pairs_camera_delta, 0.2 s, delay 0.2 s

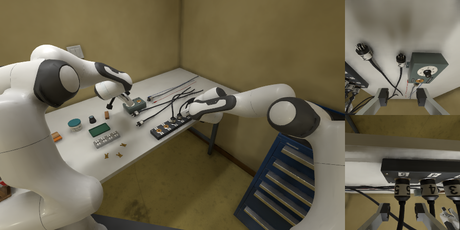R 104 -32 1028, -49 28 82, -70 43 -57, 40. L -290 -78 1019, 30 55 78, -69 -44 57, 45. Camera 1528, 0 -79 -61

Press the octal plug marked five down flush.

R: position x=-15 y=+9 z=+25 rotation rx=+0.2 ry=+0.2 rz=+0.3 | L: position x=-1 y=+0 z=+0 rotation rx=+0.0 ry=+0.0 rz=-0.1
